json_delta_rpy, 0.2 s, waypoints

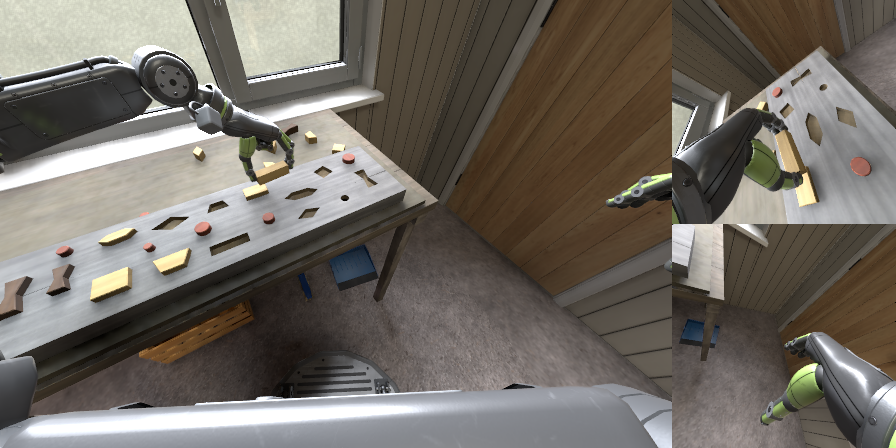R 279 -471 160, 1 0 -100, 99 -16 1, 96, tips 15 -12 123, 21 106 124, 4 106 125, -13 107 122, -28 104 102. L 509 124 115, 1 0 -100, -55 84 0, 68, tips 16 -6 125, 24 -89 126, 6 -89 125, -10 -42 57, -22 -41 51. Base. Head -2 51. Camera 96 -4 425, 63 -2 -78, -4 -100 0

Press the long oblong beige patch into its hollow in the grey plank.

{"right": {"position": {"x": -0.5, "y": 0.2, "z": 0.3}}, "left": {"position": {"x": -98.4, "y": 45.8, "z": -3.0}, "rotation": {"roll": 0.1, "pitch": 0.5, "yaw": -4.3}, "grip": 0.57, "thumb": {"thumb_x": 1.7, "thumb_y": -35.9, "thumb_z": -5.6}, "index": {"index_x": -1.2, "index_y": 18.0, "index_z": -1.0}, "middle": {"middle_x": -0.4, "middle_y": 18.1, "middle_z": -3.0}, "ring": {"ring_x": -1.0, "ring_y": -0.9, "ring_z": -0.9}, "little": {"little_x": 0.3, "little_y": -0.1, "little_z": -0.3}}, "base": {"forward": 0.4, "left": 0.3, "turn_left": 0.0}}
